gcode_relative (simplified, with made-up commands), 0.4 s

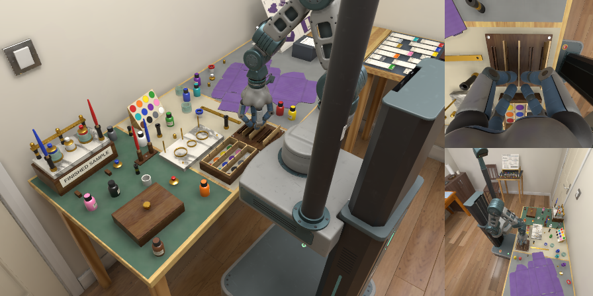R 340 -124 831, -1 0 -100, -77 63 1, 19, tips 0 -19 157, 19 0 157, 0 19 157, -19 0 157. Base. Camera -266 662 1595, 53 -53 -67, -73 -68 -3

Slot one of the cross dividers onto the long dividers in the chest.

G91 G1 X0.0 Y-0.6 Z-6.2
